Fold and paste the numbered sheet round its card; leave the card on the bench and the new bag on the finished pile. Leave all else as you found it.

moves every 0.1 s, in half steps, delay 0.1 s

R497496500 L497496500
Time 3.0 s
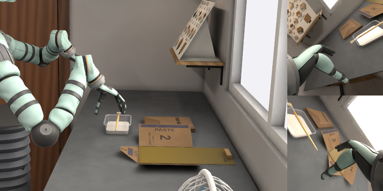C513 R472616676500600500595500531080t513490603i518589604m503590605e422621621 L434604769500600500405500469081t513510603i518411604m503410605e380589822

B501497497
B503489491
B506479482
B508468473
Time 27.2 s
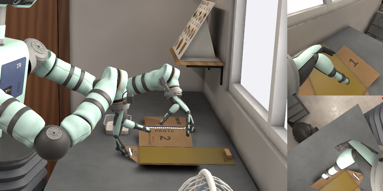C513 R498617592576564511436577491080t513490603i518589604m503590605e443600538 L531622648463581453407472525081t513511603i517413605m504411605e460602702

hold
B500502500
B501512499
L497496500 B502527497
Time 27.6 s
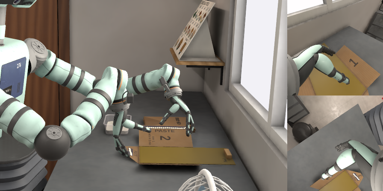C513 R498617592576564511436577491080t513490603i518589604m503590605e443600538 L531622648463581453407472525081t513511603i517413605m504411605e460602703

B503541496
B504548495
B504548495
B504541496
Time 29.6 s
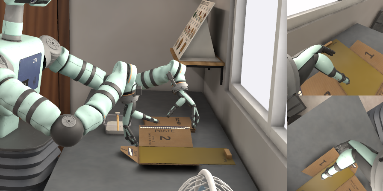C513 R505617617576564509436577492080t513490603i518589604m503590605e448599564 L538622672463581454408472527081t513511603i517413605m504411605e468602728

hold
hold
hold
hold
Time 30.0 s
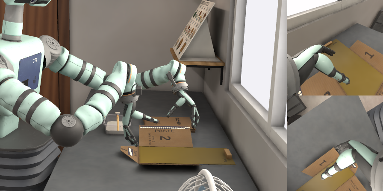C513 R504617617576564509436577492080t513490603i518589604m503590605e448599564 L538622672463581454408472527081t513511603i517413605m504411605e468602728

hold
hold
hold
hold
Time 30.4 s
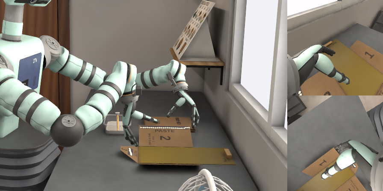C513 R504617617576564509436577492080t513490603i518589604m503590605e448599564 L538622672463581454408472527081t513511603i517413605m504411605e468602728

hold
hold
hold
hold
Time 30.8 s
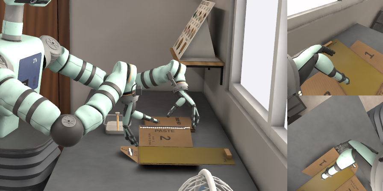C513 R504617617576564509436577492080t513490603i518589604m503590605e448599564 L538622672463581454408472527081t513511603i517413605m504411605e468602728

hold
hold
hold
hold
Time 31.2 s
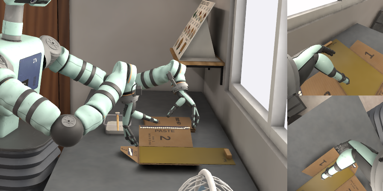C513 R504617617576564509436577492080t513490603i518589604m503590605e448599564 L538622672463581454408472527081t513511603i517413605m504411605e468602728

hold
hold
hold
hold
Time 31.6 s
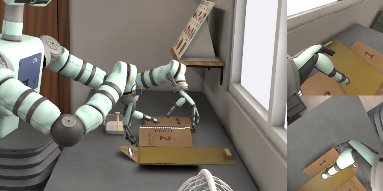C513 R504617617576564509436577492080t513490603i518589604m503590605e448599564 L538622672463581454408472527081t513511603i517413605m504411605e468602728

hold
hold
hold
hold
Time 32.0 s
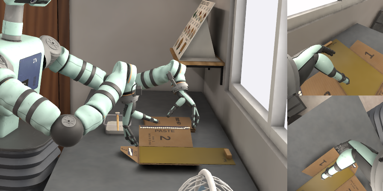C513 R504617617576564509436577492080t513490603i518589604m503590605e448599564 L538622672463581454408472527081t513511603i517413605m504411605e468602728

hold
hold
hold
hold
